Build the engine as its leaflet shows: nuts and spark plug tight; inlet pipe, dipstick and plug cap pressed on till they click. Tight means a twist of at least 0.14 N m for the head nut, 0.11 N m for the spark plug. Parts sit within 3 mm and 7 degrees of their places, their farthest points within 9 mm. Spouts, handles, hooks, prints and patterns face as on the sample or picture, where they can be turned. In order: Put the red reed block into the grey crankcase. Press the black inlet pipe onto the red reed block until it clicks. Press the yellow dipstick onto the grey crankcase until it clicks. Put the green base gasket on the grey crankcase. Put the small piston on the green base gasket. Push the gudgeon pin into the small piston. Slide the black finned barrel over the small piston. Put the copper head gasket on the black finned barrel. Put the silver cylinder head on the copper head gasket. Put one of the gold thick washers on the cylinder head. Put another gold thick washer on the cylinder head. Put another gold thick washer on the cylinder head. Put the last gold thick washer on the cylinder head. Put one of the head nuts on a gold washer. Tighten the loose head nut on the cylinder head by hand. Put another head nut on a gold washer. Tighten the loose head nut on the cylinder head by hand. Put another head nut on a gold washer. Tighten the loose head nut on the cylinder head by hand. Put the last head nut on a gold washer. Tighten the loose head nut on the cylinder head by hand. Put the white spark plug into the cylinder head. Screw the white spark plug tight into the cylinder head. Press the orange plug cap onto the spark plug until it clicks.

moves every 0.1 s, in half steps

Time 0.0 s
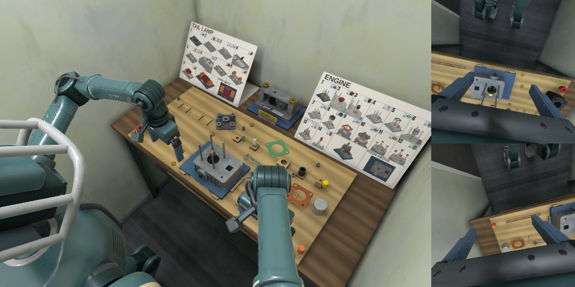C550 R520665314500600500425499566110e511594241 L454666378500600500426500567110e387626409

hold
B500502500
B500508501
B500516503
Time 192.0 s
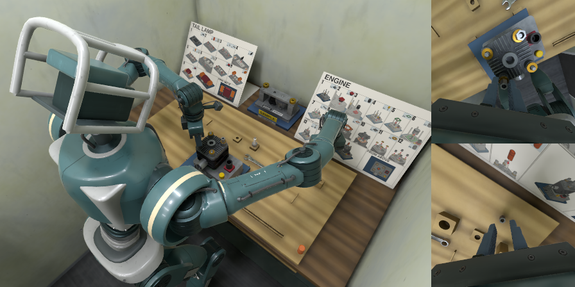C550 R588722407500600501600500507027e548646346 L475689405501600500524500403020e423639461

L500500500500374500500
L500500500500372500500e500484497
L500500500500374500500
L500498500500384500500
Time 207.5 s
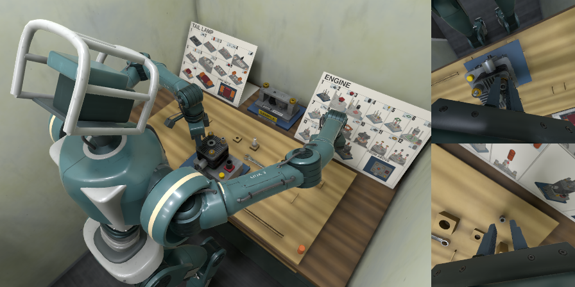C550 R588722407500600501600500507027e548647346 L474690404500600499479501598012e424644460

hold
hold
L502500503502530499500
L502500503502558499500
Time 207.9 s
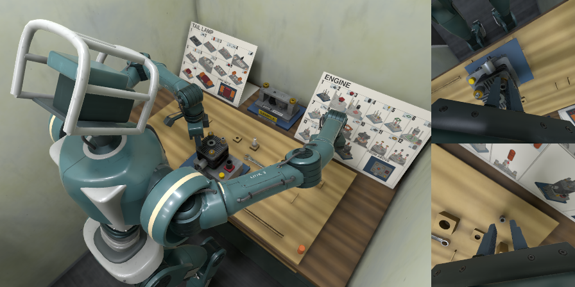C550 R588722407500600501600500507027e548647346 L474690404500600499493501600012e424644460

L502500503500572497500
L502500503500568497500
L502500503502546499500
hold
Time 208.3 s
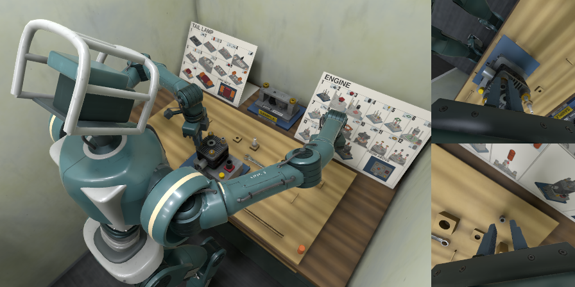C550 R588722407500600501600500507027e548647346 L474690404500600500531500595012e424644460

hold
hold
L504500502502546499500
L504500502502582499500
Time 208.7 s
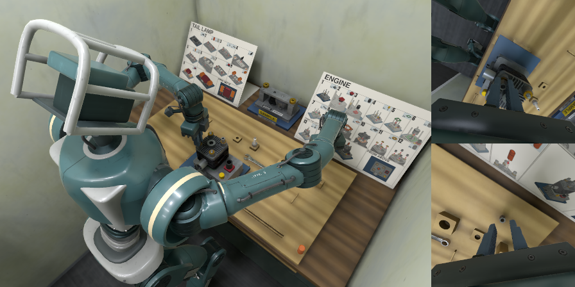C550 R588722407500600501600500507027e548647346 L474690405500600500549500587012e424644460

L503500500500566497500
L503500500499528498500
L503500500500508500500
hold
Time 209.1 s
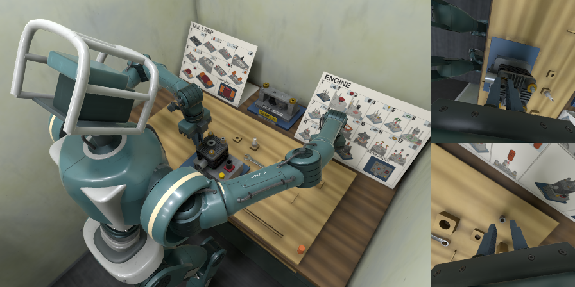C550 R588722407500600501600500507027e548647346 L474690405500600500565500576012e424645460

L503500500500496500510
L503500500500468500508
L501500502500434500500
L500500500500404500500
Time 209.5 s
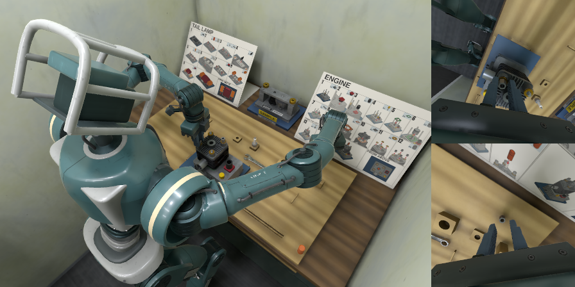C550 R588722407500600501600500507027e548647346 L475690405500600500539500592020e424645460

L500500500500384500500
L500500500500376500500
L500500500500374500500
L500500500500374500500e500490503
